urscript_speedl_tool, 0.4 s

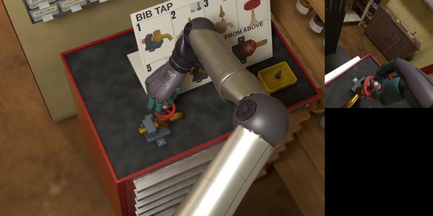R 48 1145 556, 0 100 1, -75 0 -67, 20, tips 16 29 124, 23 65 125, 6 63 125, -10 40 66, -21 40 60. Base. Camera 1300, 3 90 43, 100 -4 0

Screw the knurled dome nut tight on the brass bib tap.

speedl(in_tool([0.001, 0.001, -0.001, 0.00, -0.01, -0.07]), a=5)
rq_move(209)
set_thumb([-0.002, -0.008, 0.000])
set_index([0.000, -0.018, 0.002])
set_middle([0.000, -0.003, -0.001])
set_ring([0.000, 0.000, 0.000])
set_little([0.000, 0.000, 0.000])
set_base([0.000, 0.000, 0.000])
